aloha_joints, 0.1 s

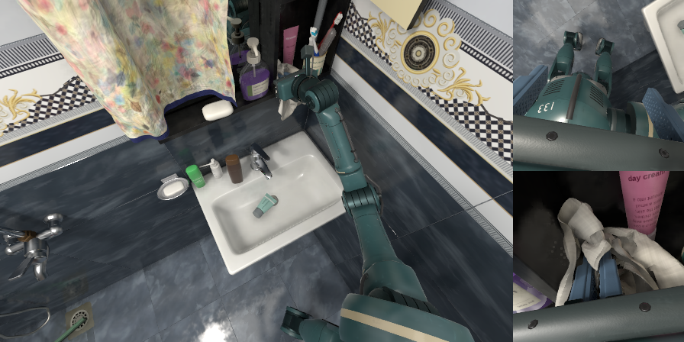R joints 9 57 47 88 31 -67 6, 399 -776 1182, 66 -65 -38, -70 -71 0, 5. L joints 161 1 -109 66 -20 108 -116, 287 -32 1409, 0 0 -100, 0 -100 0, 110. Torso joints 440. Camera 270 -202 1672, 17 -44 -88, -95 -30 -3
[2.805, 0.019, -1.895, 1.144, -0.341, 1.885, -2.023, 1.00, 0.157, 0.998, 0.823, 1.539, 0.535, -1.172, 0.111, 0.05, 0.440]

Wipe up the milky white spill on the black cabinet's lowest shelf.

[2.805, 0.017, -1.895, 1.142, -0.341, 1.886, -2.022, 1.00, 0.134, 0.981, 0.864, 1.563, 0.541, -1.188, 0.092, 0.00, 0.440]
